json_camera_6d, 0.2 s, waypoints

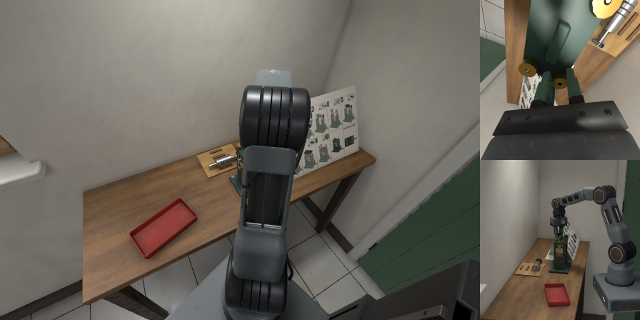R 89 -91 743, 0 69 72, -88 -34 33, 23. Base. Head -45 46. Camera 1443, 0 -70 -72
{"arm": {"position": [0.089, -0.091, 0.743], "rotation": [-0.477, 0.632, -0.611, -0.879, -0.343, 0.332], "gripper": 0.023}, "base": [0.000, 0.000, 0.000], "head": [-0.790, 0.801]}

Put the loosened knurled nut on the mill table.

{"arm": {"position": [0.089, -0.104, 0.725], "rotation": [-0.492, 0.626, -0.605, -0.870, -0.354, 0.342], "gripper": 0.000}, "base": [0.000, 0.000, 0.000], "head": [-0.789, 0.801]}
